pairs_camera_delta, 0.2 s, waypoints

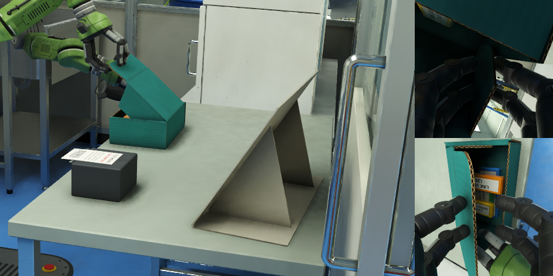R -256 -199 1818, 44 88 17, -88 40 25, 29, tips 19 -25 145, 18 20 144, -18 20 144, -18 -24 145. L -168 -144 1968, 90 41 11, -15 5 99, 13, tips 19 16 147, 18 -13 146, -18 -15 147, -18 11 146. Base. Camera 1342, 6 -96 -29

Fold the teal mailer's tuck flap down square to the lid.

R: position x=-1 y=+0 z=+0 rotation rx=+0.0 ry=-0.1 rz=+0.0 grip=-4 thumb thumb_x=+0 thumb_y=+3 thumb_z=+0 index index_x=+0 index_y=-1 index_z=+1 middle middle_x=+0 middle_y=-1 middle_z=+1 ring ring_x=+0 ring_y=+5 ring_z=+0 | L: position x=-1 y=-3 z=+1 rotation rx=+3.9 ry=+4.0 rz=+1.8 grip=-1 thumb thumb_x=+0 thumb_y=+0 thumb_z=+0 index index_x=+0 index_y=-1 index_z=+0 ring ring_x=+0 ring_y=+0 ring_z=+0 | base forward=+0 left=+0 turn_left=+0.0
